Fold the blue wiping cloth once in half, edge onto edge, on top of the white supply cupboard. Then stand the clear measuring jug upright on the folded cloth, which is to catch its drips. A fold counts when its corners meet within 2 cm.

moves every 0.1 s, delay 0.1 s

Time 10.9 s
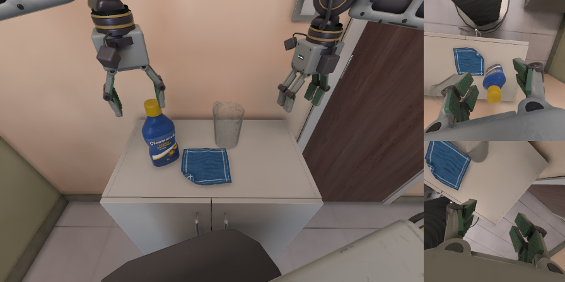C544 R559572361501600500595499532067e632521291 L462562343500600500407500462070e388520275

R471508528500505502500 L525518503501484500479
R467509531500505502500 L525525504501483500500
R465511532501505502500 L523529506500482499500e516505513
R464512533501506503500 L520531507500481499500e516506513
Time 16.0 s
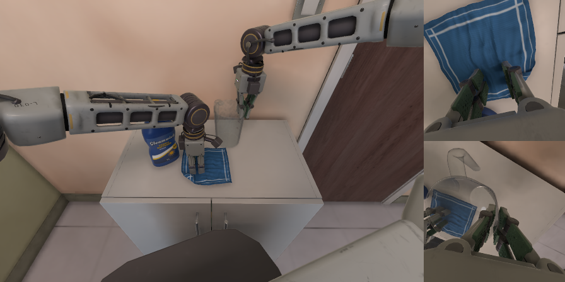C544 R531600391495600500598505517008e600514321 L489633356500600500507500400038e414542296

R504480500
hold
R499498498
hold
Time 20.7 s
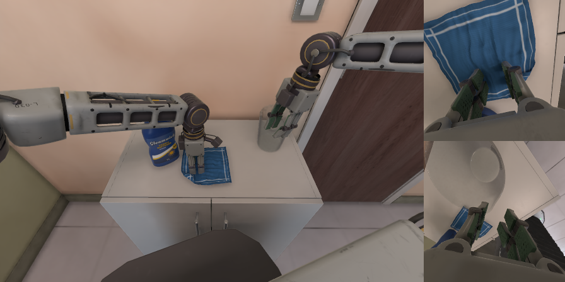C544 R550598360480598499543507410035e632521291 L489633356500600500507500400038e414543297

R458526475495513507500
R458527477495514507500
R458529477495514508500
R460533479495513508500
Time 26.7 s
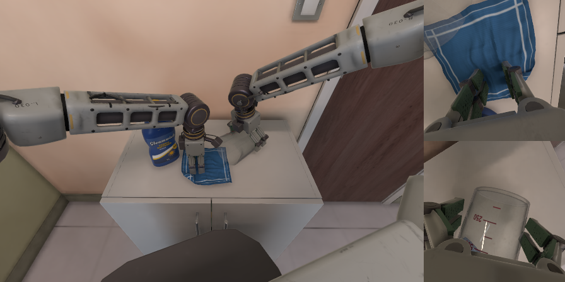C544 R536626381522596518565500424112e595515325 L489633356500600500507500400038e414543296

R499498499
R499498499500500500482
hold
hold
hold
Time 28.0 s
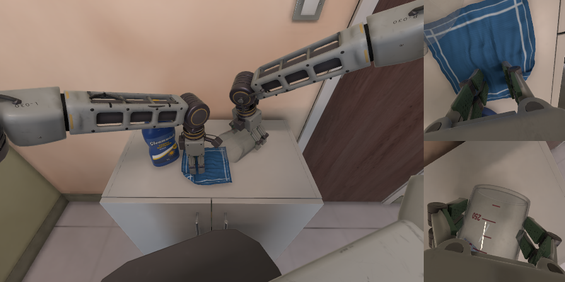C544 R538623382522596518565500424103e597515324 L489633356500600500507500400038e414543296

R512483509
R506489505
R501495501
hold
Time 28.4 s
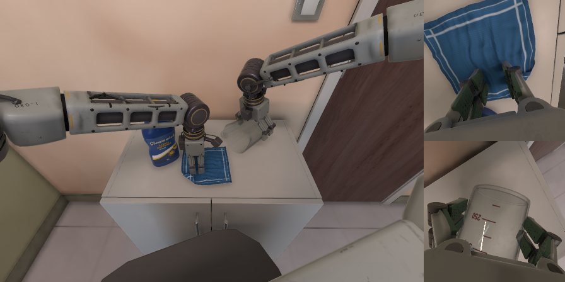C544 R543617386521596518565500424103e601514321 L489633356500600500507500400038e414543296

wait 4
R499497498
hold
hold
hold
R501497499500502503504
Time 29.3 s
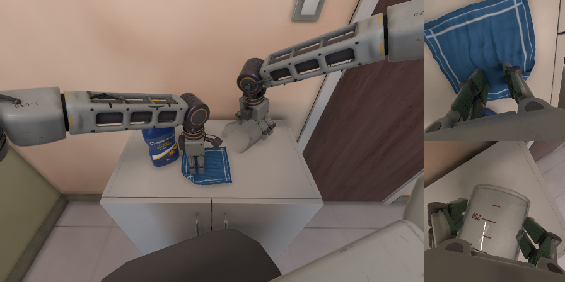C544 R543617386522596518565500424103e600514321 L489633356500600500507500400038e414543296

R502496500499504507500
R504495501497505512500
R506495502496507515500e528521492
R507495502495508517500
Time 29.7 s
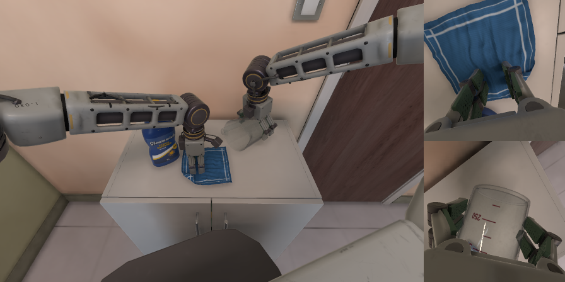C544 R544616387513598516561504421103e606516319 L489633356500600500507500400038e414543296

R507496502495508517500
R506495503496508517500
R506496503496508517500
R507496502496508517500
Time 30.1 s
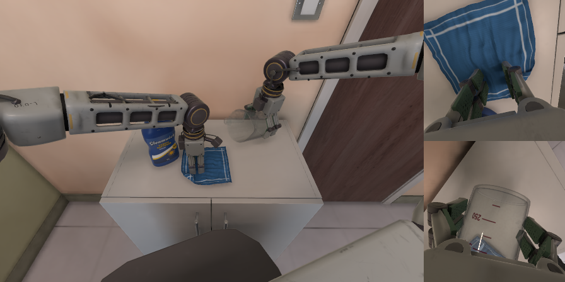C544 R546615388490599508549513414103e618526314 L489633356500600500507500400038e413543296

R507497502496508516500
R507498502496508516500
R506499502496508517500
R506499502496508517500
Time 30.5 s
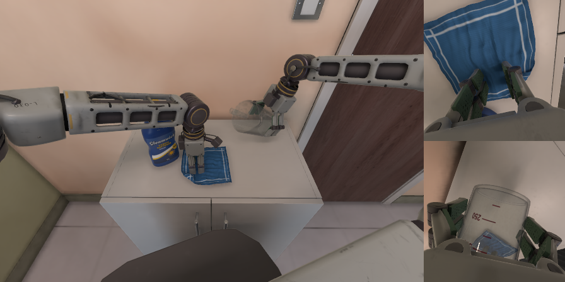C544 R549615389466594505534517408103e627536308 L489633356500600500507500400038e413543296

R507499502496508516500
R507500502496508516500
R507501503496508517500
R506502502496508517500
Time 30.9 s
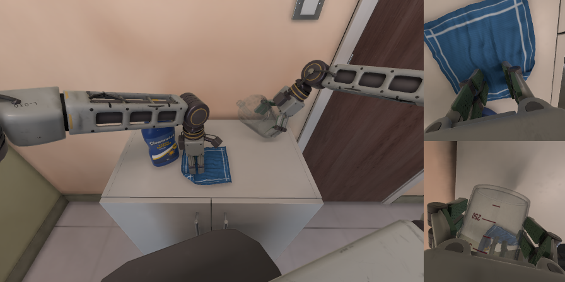C544 R552616391445583505519518403103e633545303 L489633356500600500507500400038e413543296

R506502502496508517500
R506503502496508516500
R507504503496508516500
R507504502496508517500e500502498
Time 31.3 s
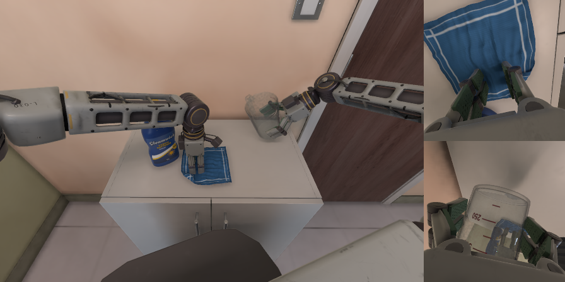C544 R554618392427568508503514401103e636552299 L489633356500600500507500400038e413543296

R507504502496508517500e499499502
R507504503496508516500e497499505
R507506502496508516500e497500505
R506506502497507514500e495498508
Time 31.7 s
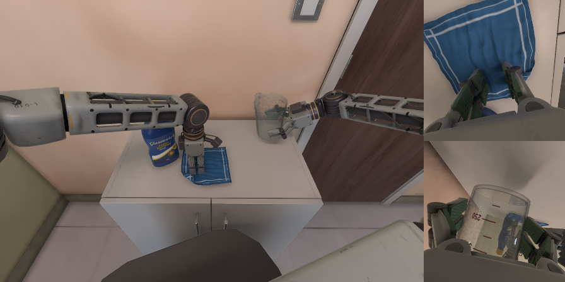C544 R557621394413548513488506401103e637553298 L489633356500600500507500400039e413543296

R504506501498505511500e494496510
R502506500499503506500e493495511
R500508498e492494513
R499506498e493495511
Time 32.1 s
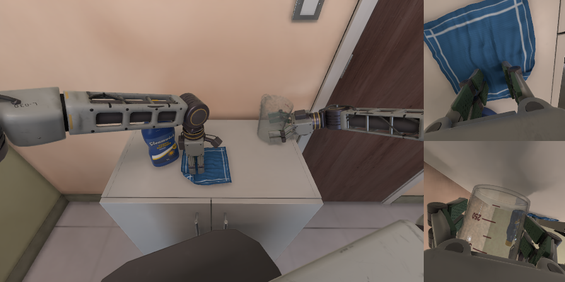C544 R559625395408534519480500402103e635553300 L489633356500600500507500400039e413543296

R499504498e494496509
Re495495507
hold
hold
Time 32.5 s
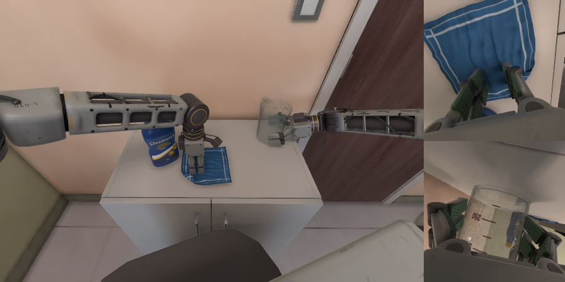C544 R559627395408534519480500402103e634551303 L489633356500600500507500400038e413543296

hold
R500499498501500500510
hold
hold
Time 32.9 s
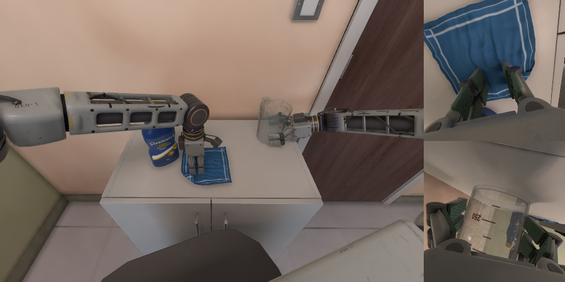C544 R559628395408534519480500402109e633551303 L489634356500600500507500400038e413543296

hold
R502498498
R507497497
R515495495
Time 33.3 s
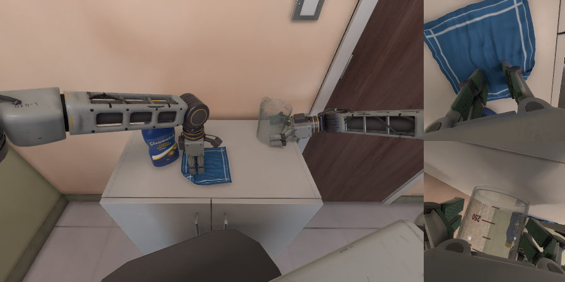C544 R560628395408534519480500402112e634551303 L489634356500600500507500400038e413543296

R524493493
R531490492
R535487491
R534486490499499499460
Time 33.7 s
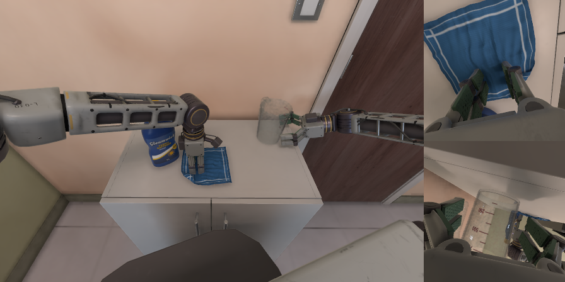C544 R571625393408534519480501402112e638555296 L489634356500600500507500400038e413543296

R528486486499499498460e510532470
R524486483500499497460
R523487480500499496460
R519486476499497494460e503521475
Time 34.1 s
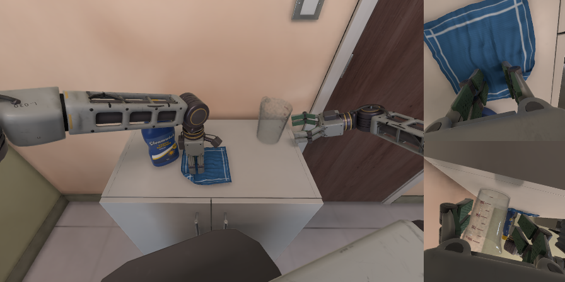C544 R583620388409537519480501402078e642569282 L489633356500600500507500400038e413543296

R513486471499496491467e501523473
R509486466499496489500e500522471
R498488460499496487500e500517470
R486490454499495485500e498518470
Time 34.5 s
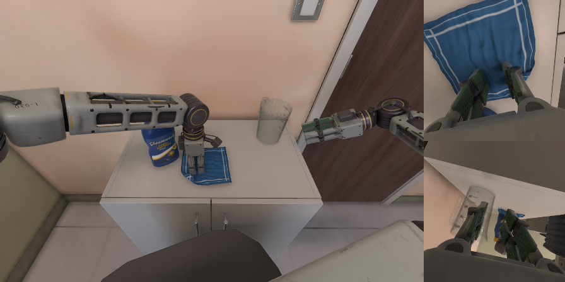C544 R589616376414550514485502401037e643580268 L489634356500600500507500400038e413543296

R474491454499494485500e497515476
R466494458498494485500e496513484
R459497464498494485500e499504494
R454498468499494486500e500501503
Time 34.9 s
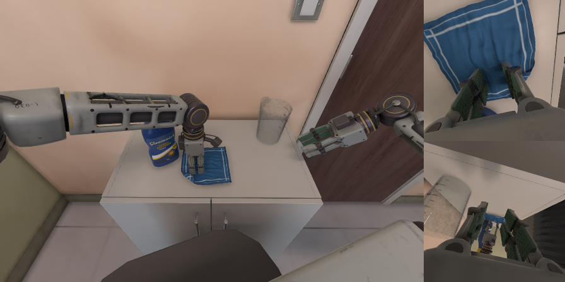C544 R578613358427568508492503400037e642587256 L489634356500600500507500400038e413543297

R451500472499495486500e500499512
R450501476499495487500
R449502481499495487500
R448504484499496488500
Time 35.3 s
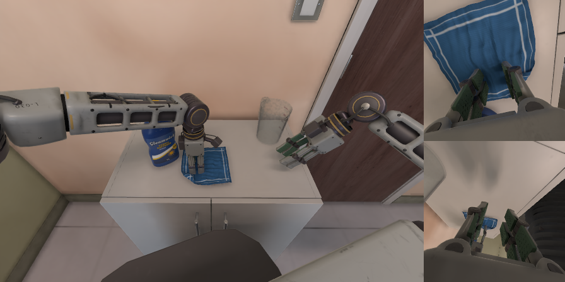C544 R557614347442582503500503400037e642586260 L489633356500600500507500400038e413543297

R453504488499497490500
R459505491499497493500
R463506493499498495500e493465544
R468506495500499496500
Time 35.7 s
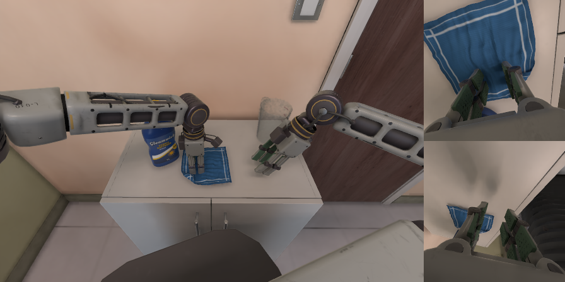C544 R537617342456590499505501400037e643568283 L489633356500600500507500400038e414543296

R473506497500499497500
R475507498500499498500
R475507498500499499500
R473508498500499499500e477454534
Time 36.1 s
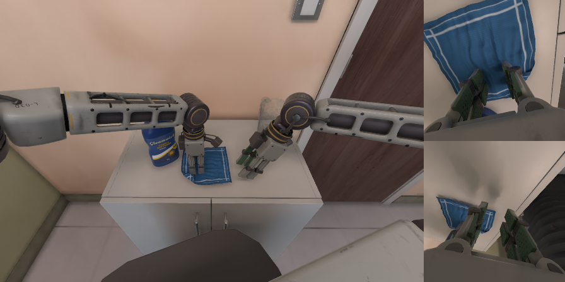C544 R527620342460591498506500400037e639555294 L489633356500600500507500400038e414543296

R472509498500500499500
R474508499500500499500
R480506499
R488503499
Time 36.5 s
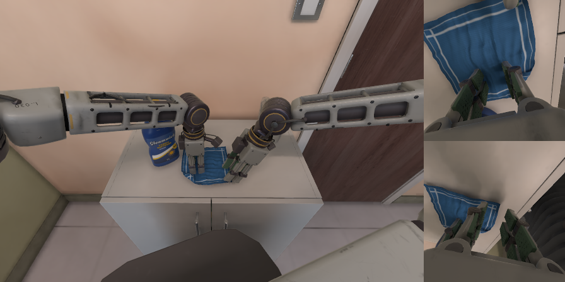C544 R517625341462592497507500400037e628537308 L489633356500600500507500400038e414543296

R495500499
hold
hold
R495503500 L499500498
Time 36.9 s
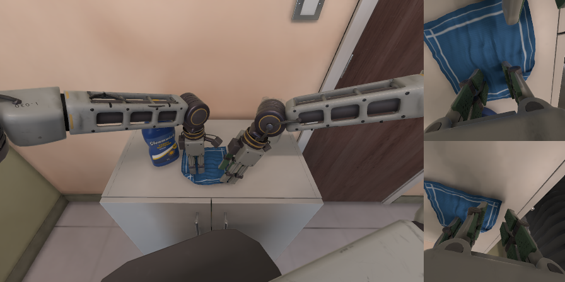C544 R515625341461592497507500400037e625535311 L489633356500600500507500400038e414543296

R492508500 L499499498
R492511499 L499498499
R494512499 L498497498
R497511499 L494497492
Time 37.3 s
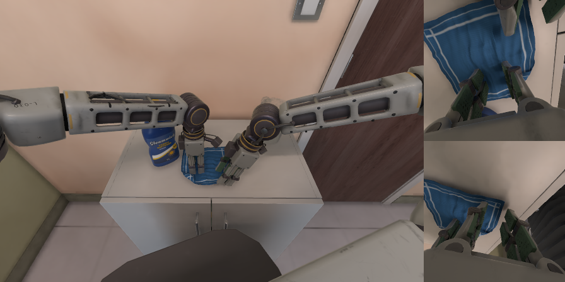C544 R512629341461592497507500400037e622533314 L489633356500600500507500400038e414543296

R499508499 L489497486
R500504498 L482498480e481492492
L479499476
L481499474
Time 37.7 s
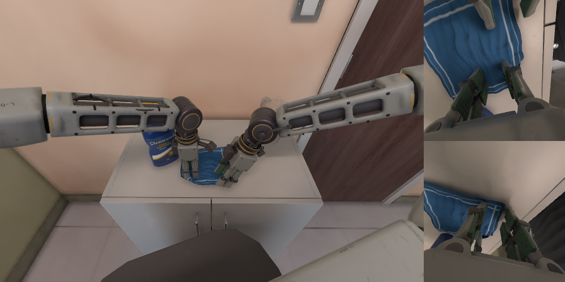C544 R512632341461592498507500400037e619533316 L482633348500600501507501400038e405539293

L487500473
L493499477
L497500482
L499503490
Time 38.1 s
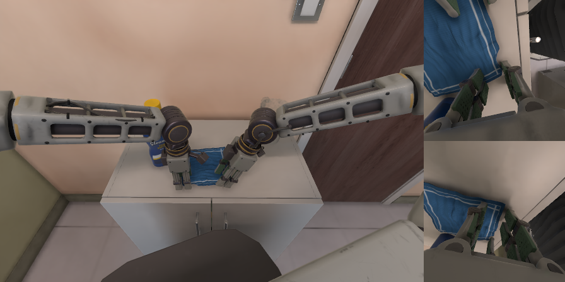C544 R512632342461592498507500400037e620533316 L479633340500600500507500400038e400538290

L499505496
hold
L499505499
hold
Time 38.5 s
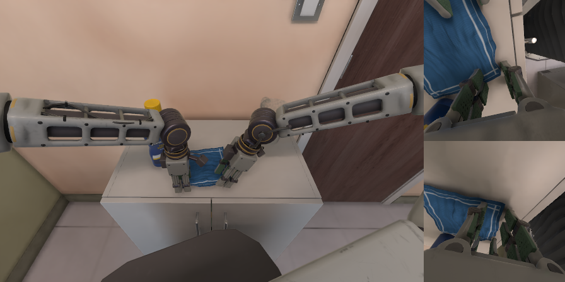C544 R512632342461592498507500400037e619533316 L479634338501600500507500400038e398538289

hold
R500502499500500500490 L499503499500500501490
R500500500500500500490 L499502500500500501490
R500501501500500500490 L499502501500500500490
R499501501500500501490 L499503501500500500490
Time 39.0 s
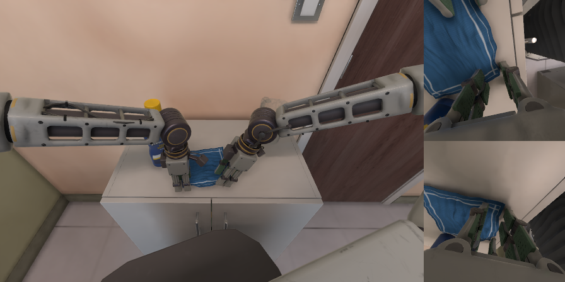C544 R512632342461592497507500400027e619533316 L478633338500600500507500400028e399538289

R500502501500500500490e500505502 L499503501500500500490
R501501500501500500491e500504501 L500503500500500501490
R503498497501500500492e504503497 L503499497500500501491
R506493493500500500495 L506495494501500500491e505494501
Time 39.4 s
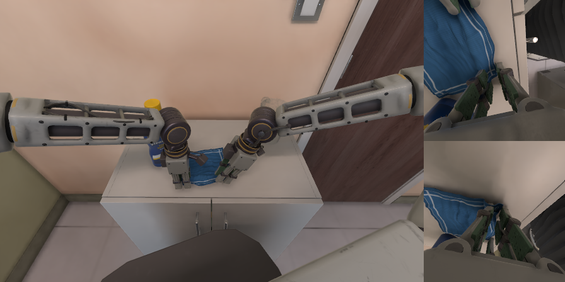C544 R512632342461592498507500400009e620534316 L479634339500600500507500400018e399538289

R514489488 L513490490501500500495
R520487483 L519487487
R522489482 L522488486
R522490483 L521490487
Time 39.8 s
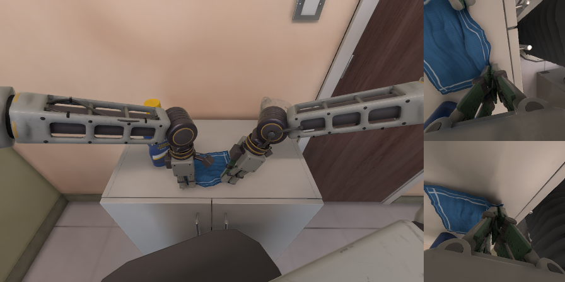C544 R517628338461592498507500400002e628538308 L484631335500600500507500400002e402535289

R520489486 L519490490
R517487489 L516487494
R510485500 L510484503
R504484513 L503483514
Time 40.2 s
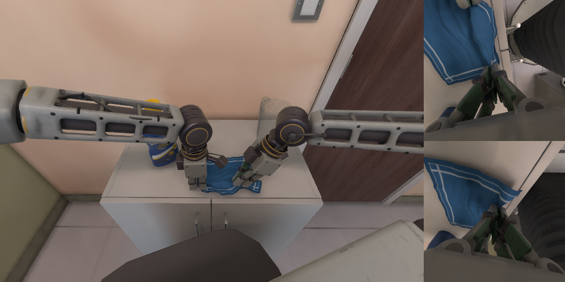C544 R525624332461592498507500400002e639555294 L492626331500600500507500400002e406533291

R500486521 L499486521
R498490521 L497492521e507501503
R498494514 L498496513
R500497505 L499497504500500500500
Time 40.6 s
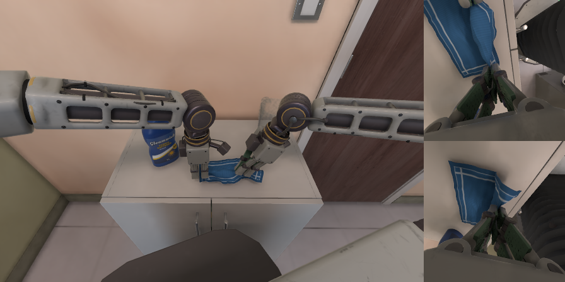C544 R526619340461592497507500400002e637549297 L493621339500600500507500400002e408533292

hold
hold
hold
L499499500
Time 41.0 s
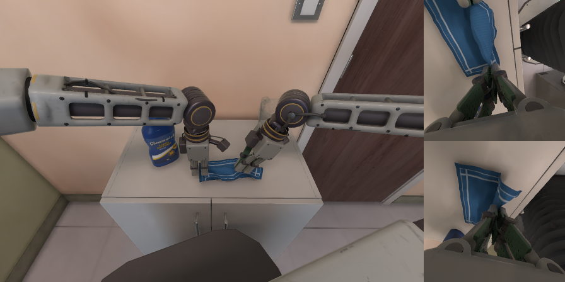C544 R526619341461592497507500400002e637548298 L493621340500600500507500400002e409532292

R499496498 L499496499
R500488495 L500489496
R501478492 L500478493
R501467490 L500466490
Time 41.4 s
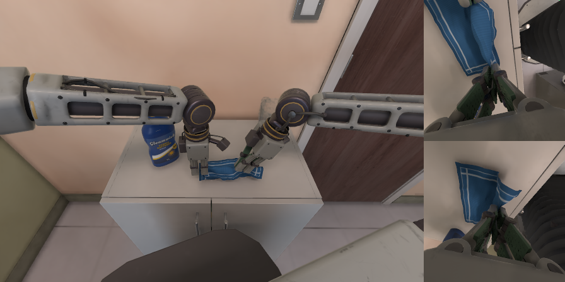C544 R526617341461592498507500400002e637548297 L493619340500600500507500400002e408532292

R501460489 L499459489e495482491
R500458493 L499458493e497482492
R500462499 L499463500e500487495
R499473511 L498473511e504494499
